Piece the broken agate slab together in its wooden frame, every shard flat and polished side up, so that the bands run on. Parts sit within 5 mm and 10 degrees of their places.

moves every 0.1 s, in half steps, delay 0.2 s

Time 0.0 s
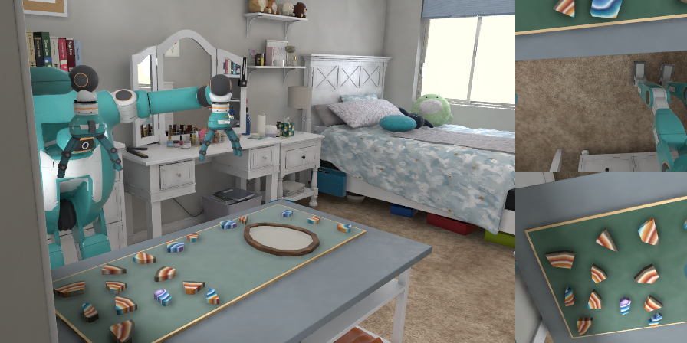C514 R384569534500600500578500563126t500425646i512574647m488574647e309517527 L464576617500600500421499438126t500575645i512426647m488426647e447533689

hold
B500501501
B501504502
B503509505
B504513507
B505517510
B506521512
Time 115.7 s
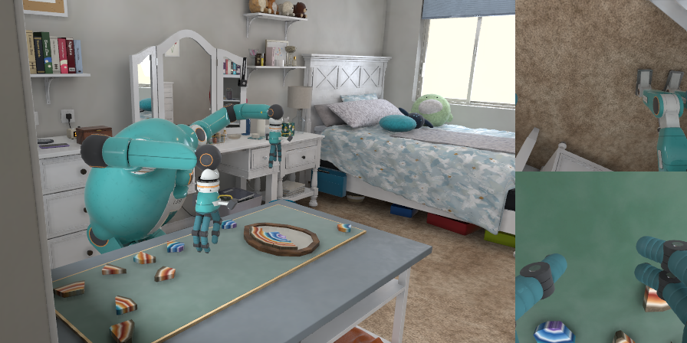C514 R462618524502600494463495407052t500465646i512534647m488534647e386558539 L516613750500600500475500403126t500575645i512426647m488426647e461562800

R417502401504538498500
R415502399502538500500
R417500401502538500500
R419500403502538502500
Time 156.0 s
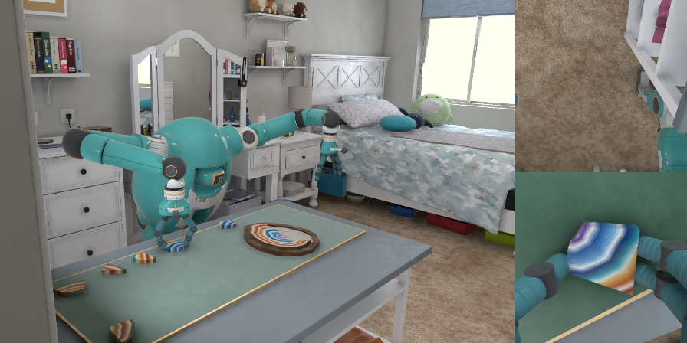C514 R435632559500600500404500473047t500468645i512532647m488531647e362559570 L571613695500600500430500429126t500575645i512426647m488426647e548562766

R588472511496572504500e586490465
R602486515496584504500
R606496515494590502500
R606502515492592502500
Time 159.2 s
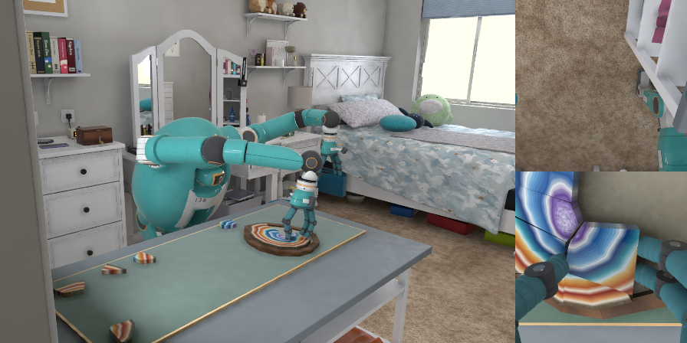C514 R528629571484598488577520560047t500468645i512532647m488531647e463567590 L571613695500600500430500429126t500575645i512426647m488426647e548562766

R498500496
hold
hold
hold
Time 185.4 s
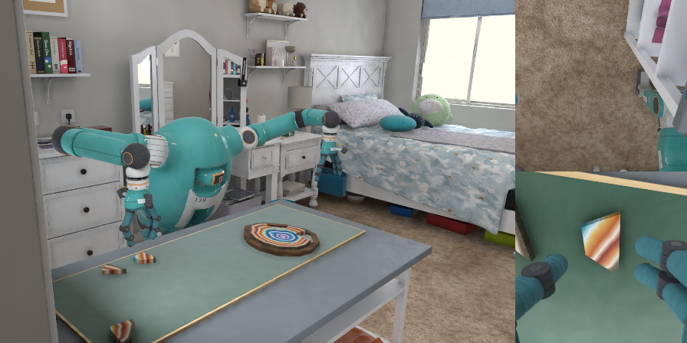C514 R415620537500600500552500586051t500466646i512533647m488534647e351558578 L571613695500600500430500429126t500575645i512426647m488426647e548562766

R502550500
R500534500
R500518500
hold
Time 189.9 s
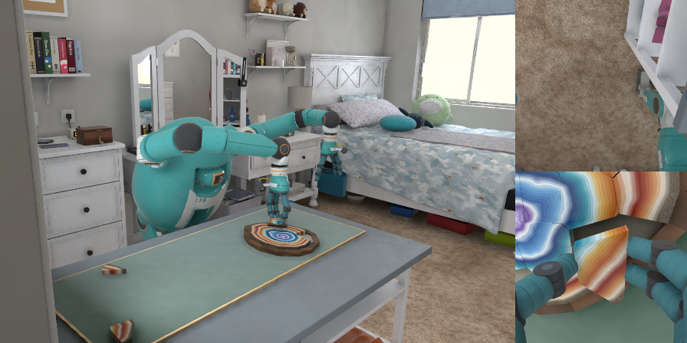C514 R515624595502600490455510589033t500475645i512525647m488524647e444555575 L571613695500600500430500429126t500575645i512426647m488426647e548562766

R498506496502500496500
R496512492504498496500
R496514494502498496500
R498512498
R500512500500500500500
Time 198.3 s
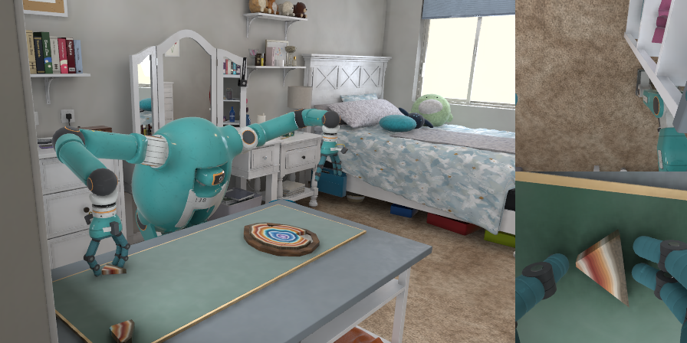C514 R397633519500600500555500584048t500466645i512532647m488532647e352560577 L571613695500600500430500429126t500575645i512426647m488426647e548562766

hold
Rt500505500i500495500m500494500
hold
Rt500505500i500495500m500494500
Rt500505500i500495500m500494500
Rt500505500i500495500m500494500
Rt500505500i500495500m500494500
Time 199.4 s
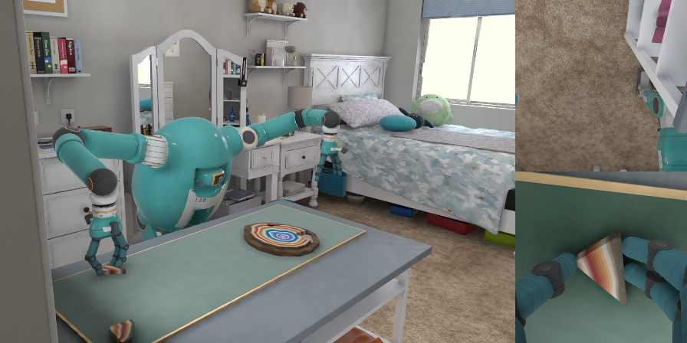C514 R397633519500600500555500584033t500473646i512523647m488524648e352560577 L571613695500600500430500429126t500575645i512426647m488426647e548562766

Rt500514496i500494498m500490498
Rt500514496i500493497m500490497
R500500500i500492497m500489497
hold
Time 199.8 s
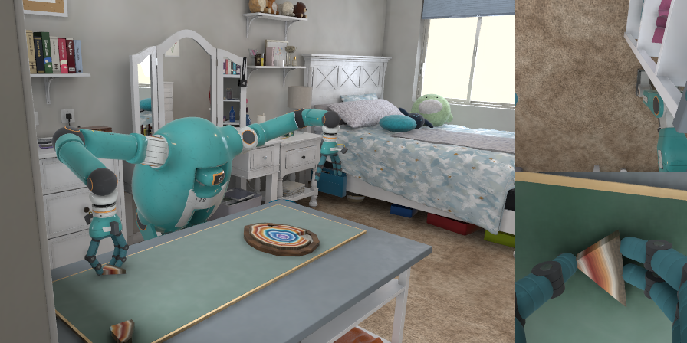C514 R397633519500600500555500584032t500474646i512522647m488523647e352560577 L571613695500600500430500429126t500575645i512426647m488426647e548562766

hold
R500474500
R506454504
R538456528498498500500
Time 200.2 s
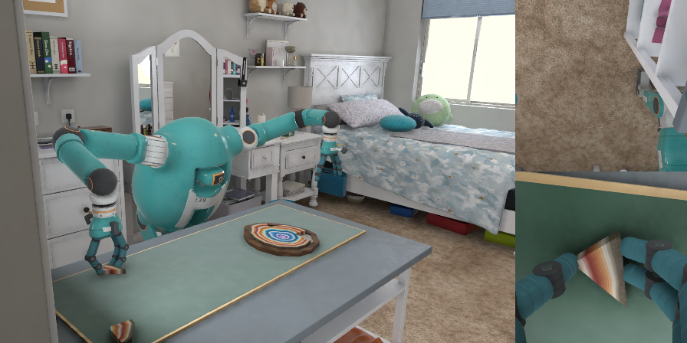C514 R397633519500600500555500584031t500474646i512522647m488523647e352560577 L571613695500600500430500429126t500575645i512426647m488426647e548562766

R574472555498494500500
R595486569498492500500
R601494573498494500500
R603500573498494500500
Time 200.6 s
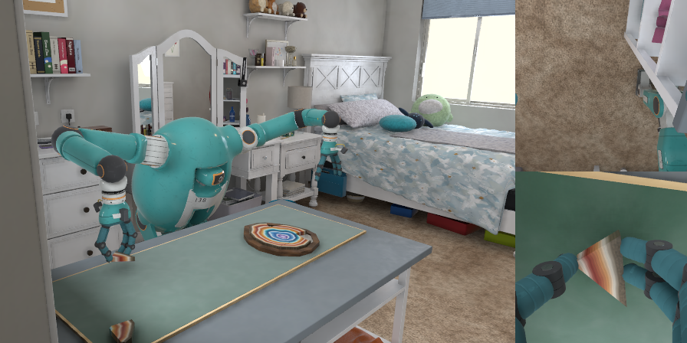C514 R405625524500600499553501585031t500474646i512521646m488523647e351559577 L571613695500600500430500429126t500575645i512426647m488426647e548562766

R603500575498492500500
R603500575498492500500e556490470
R601500575498494502500e568484469
R603498575498494500500
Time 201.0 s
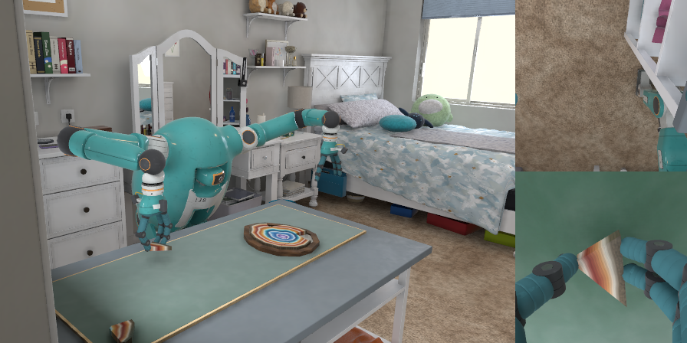C514 R427624540499600496548503587031t500474646i512521646m488523647e359558573 L571613695500600500430500429126t500575645i512426647m488426647e548562766

R601500575500492500500
R601500573500492500500
R603500575498492500500
R603500575498494500500e610486487
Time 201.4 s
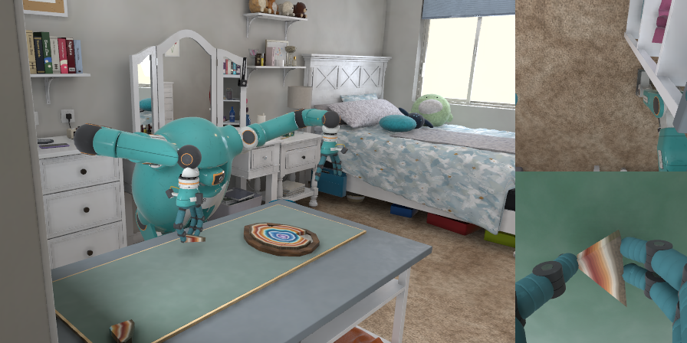C514 R448624556499600495544505590031t500474646i512522646m488523647e375555566 L571613695500600500430500429126t500575645i512426647m488426647e548562766

R601500575498494500500e614482497
R601498573498492500500e616486505
R601498573498492500500e618492513
R601500573498492500500e620496523
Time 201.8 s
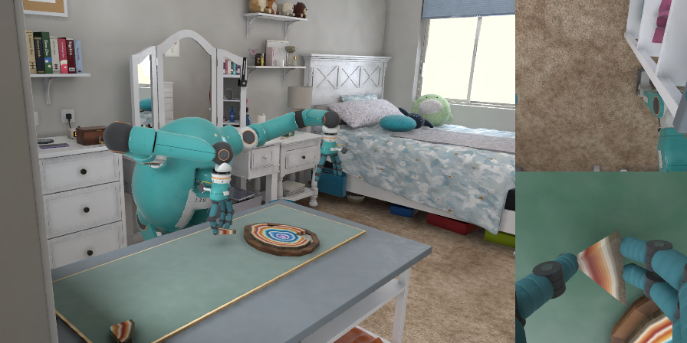C514 R470624572498600493539507592031t500474646i512522646m488523647e399552563 L571613695500600500430500429126t500575645i512426647m488426647e548562766

R601500575498492500500e620498533
R599498573498494500500e614500541
R593498569498494500500e602502545
R572502553
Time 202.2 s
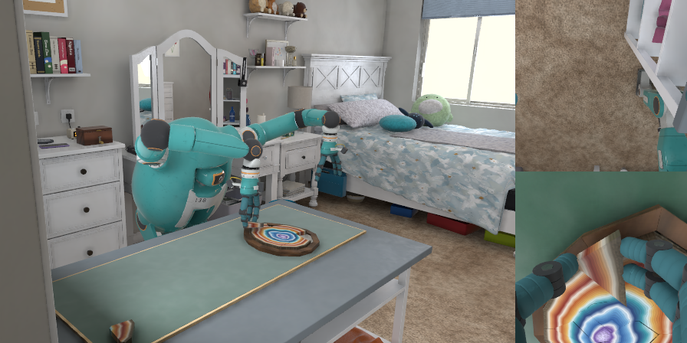C514 R492624588497600491534509594031t500474646i512521646m488523647e425551567 L571613695500600500430500429126t500575645i512426647m488426647e548562766

R548502534500496500500
R524502516
R508500506
hold
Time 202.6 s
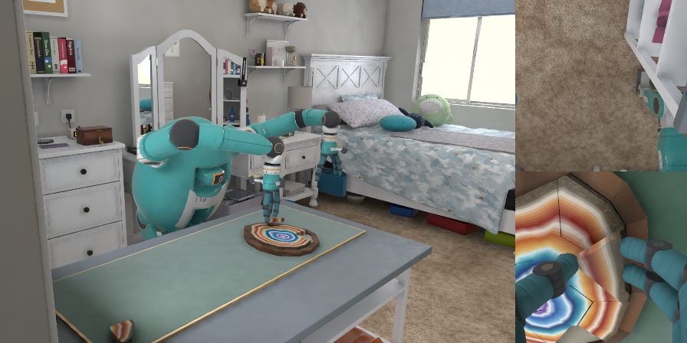C514 R508624599497599490530511595031t500474646i512521646m488523647e442552575 L571613695500600500430500429126t500575645i512426647m488426647e548562766

hold
R498506500500500496500
R498510500498500494500
R498514498
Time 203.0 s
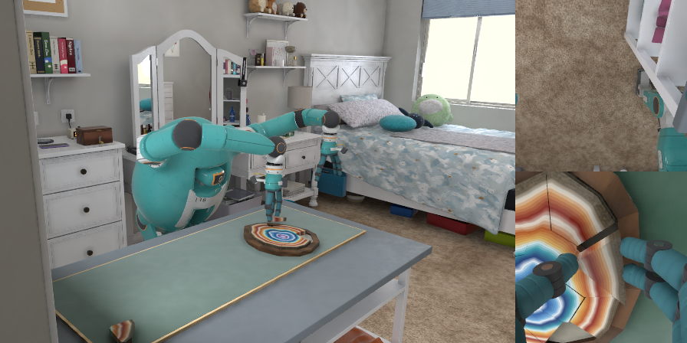C514 R509624600497599490530510595031t500474646i512521646m488523647e443552576 L571613695500600500430500429126t500575645i512426647m488426647e548562766

R500514500
R500512500
R500510500
hold
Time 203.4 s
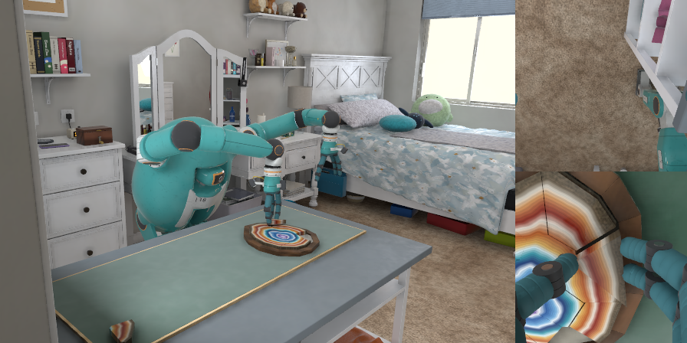C514 R509627600500599489530510595031t500474646i512521646m488523647e442553575 L571613695500600500430500429126t500575645i512426647m488426647e548562766

R498504498
hold
R498500498
R498500498500500502500
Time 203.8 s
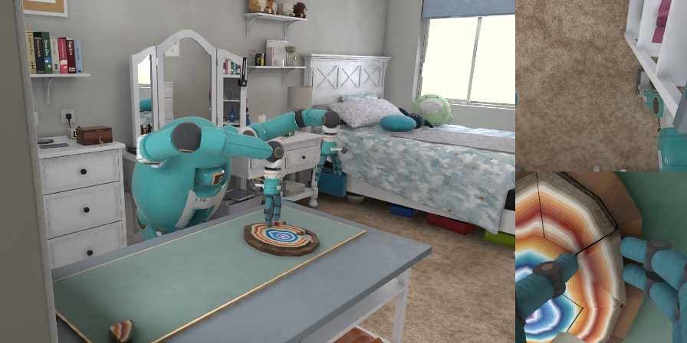C514 R509628600500599489530510595031t500474646i512521646m488523647e442554575 L571613695500600500430500429126t500575645i512426647m488426647e548562766

R500500500498500502500
R502502500496500504500
R502502500496500504500
R500500500498500504500
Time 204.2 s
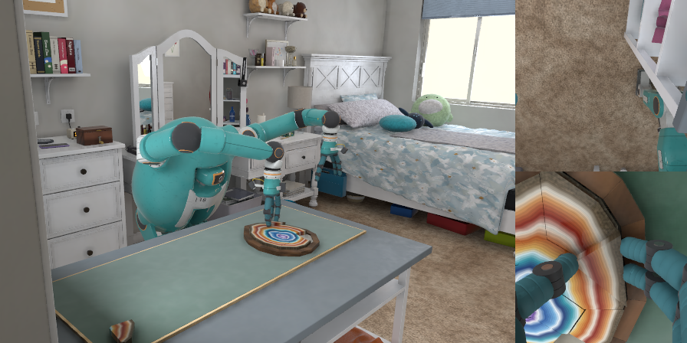C514 R508629599499599489530511595031t500474646i512521646m488523647e443554575 L571613695500600500430500429126t500575645i512426647m488426647e548562766

hold
hold
hold
Rt500506499i500496499m500495499
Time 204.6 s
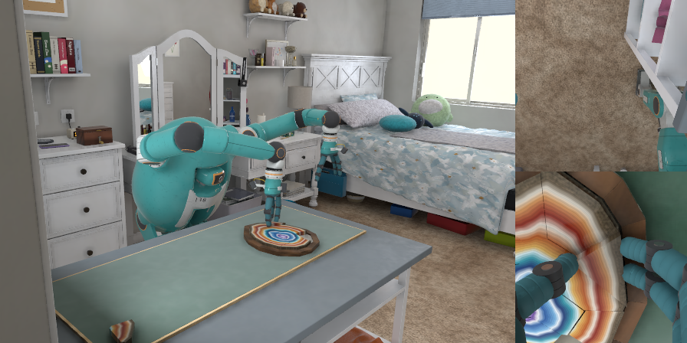C514 R508629599496599487530514594031t500474646i512521646m488523647e444554576 L571613695500600500430500429126t500575645i512426647m488426647e548562766

Rt500501500i500499500m500499500
Rt500499500i500502500m500501500
Rt500497500i500503500m500503500
Ri500503500m500503500
Rt500498500
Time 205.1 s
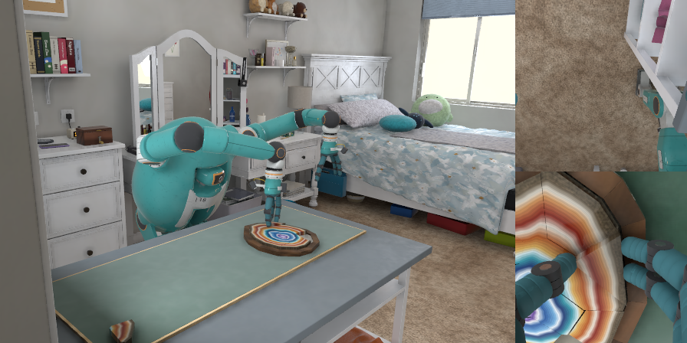C514 R509629599496599487530514594034t500472646i512523647m488525647e444554576 L571613695500600500430500429126t500575645i512426647m488426647e548562766

Rt500500499i500503500m500502500
hold
Rt500501500m500501499
Rm500500499
R500496500
R500488500
R500480500
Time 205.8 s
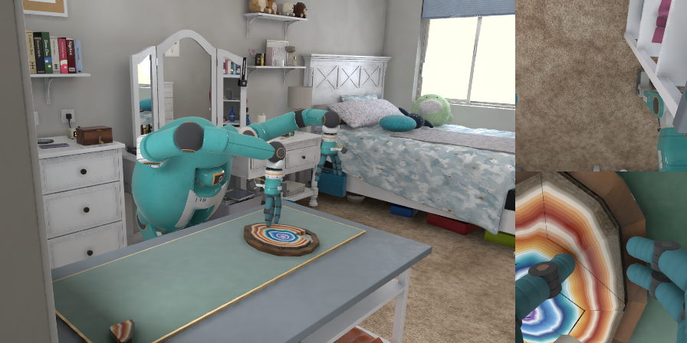C514 R509629599496599487530513594039t500471646i512527647m488528647e444554576 L571613695500600500430500429126t500575645i512426647m488426647e548562766

R500476502
R500482502
R500492500
hold
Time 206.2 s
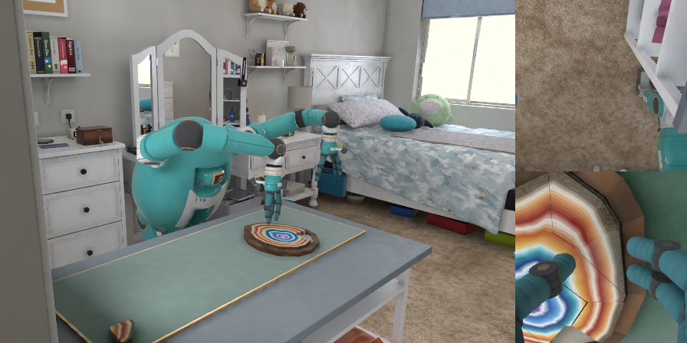C514 R508625600497599487530514594039t500472646i512527647m488528647e444552576 L571613695500600500430500429126t500575645i512426647m488426647e548562766

hold
hold
B500499502
B499496506
B498491512
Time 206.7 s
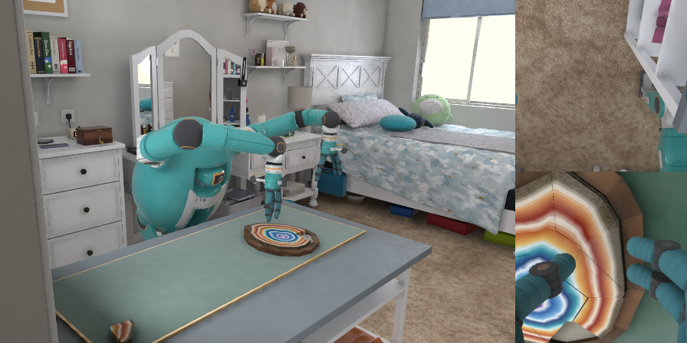C514 R508624600496599487530514594039t500472646i512527647m488528647e443552576 L571613695500600500430500429126t500575645i512426647m488426647e548562766

B496485518
B495480524
B494476529
B494472534
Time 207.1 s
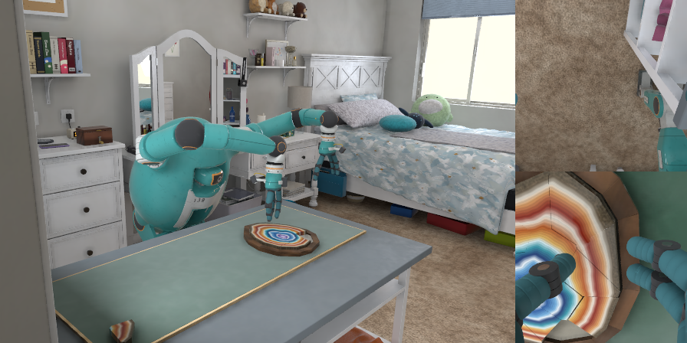C514 R509624601497599487527514595039t500472646i512527647m488528647e444552575 L568613698499600500432499426126t500575645i512426647m488426647e543562768

B493469539
B493467542
B492465545
B492463546
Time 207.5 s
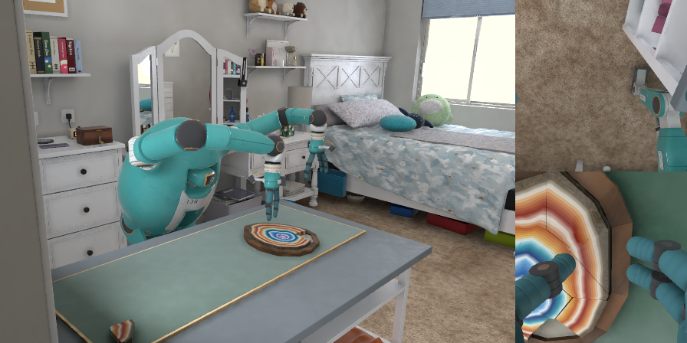C514 R508624603498599487517514598039t500472646i512527647m488528647e447552571 L557613706500600500440499420126t500575645i512426647m488426647e525562773

B492462547
B492462547
B492463547
B492464545
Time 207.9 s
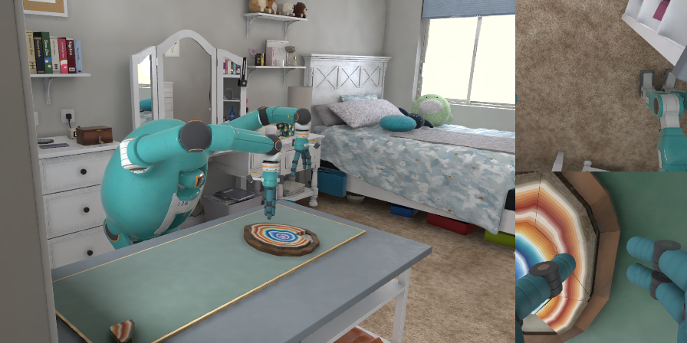C514 R507624606500599486504514599039t500472646i512527647m488528647e450552566 L541613715500600500451499413126t500575645i512426647m488426647e501562777

B493466543
B493469539
B494472535
B495476530
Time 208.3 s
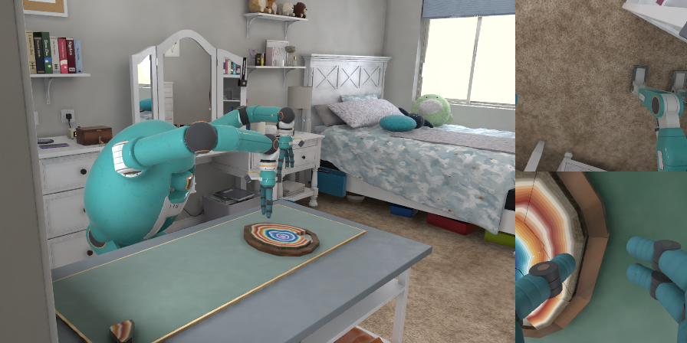C514 R505624609502599487490514599039t500472646i512527647m488528647e455552562 L525612721500600500464500407126t500575645i512426647m488426647e476562778

B496480525
B496485519
B497490513
B498495506
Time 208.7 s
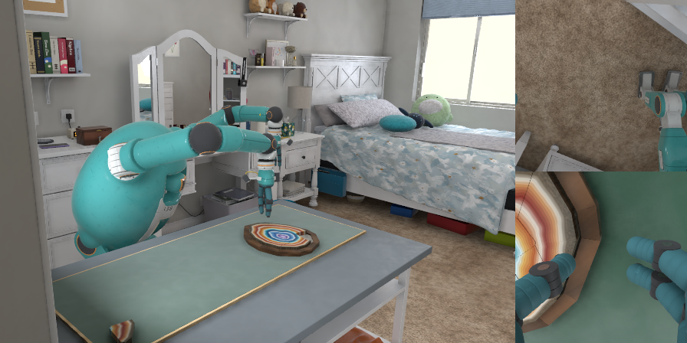C514 R504624611503599487481514597039t500472646i512527647m488528647e458552560 L513612724500600500472500404126t500575645i512426647m488426647e460562776

hold
hold
hold
hold
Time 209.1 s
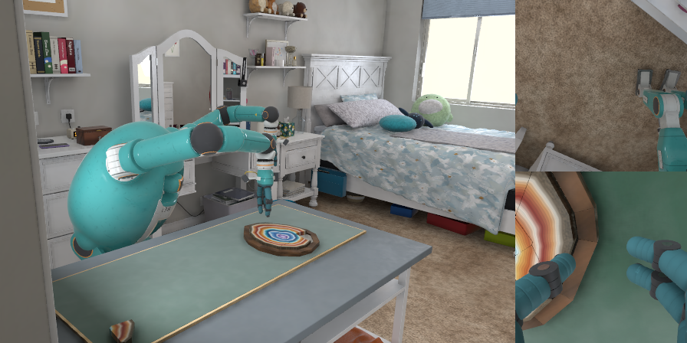C514 R504624611503599487479514597039t500472646i512527647m488528647e459552559 L510612725500600500475500403126t500575645i512426647m488426647e455562775

R498496498t500499500i500501500
R494482488500496500500t500491500i500509500m500509500
R488466474500492502500
R474468440502484502500
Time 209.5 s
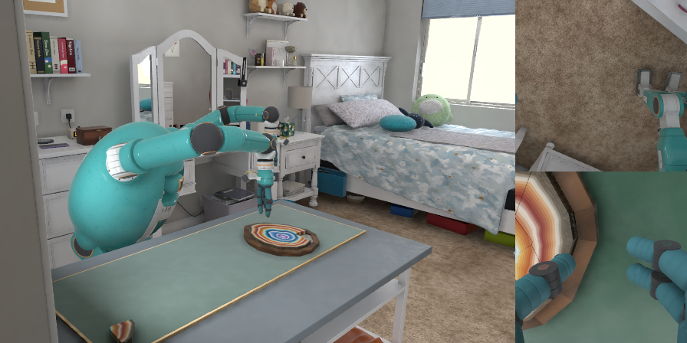C514 R504624611503599487479514597039t500471646i512527647m488528647e459552559 L510613725500600500475500403126t500575645i512426647m488426647e455562775

R459482408502476504500
R451496390502472504500
R451498388500470504500i500501500
R449500388500470506500e415502417
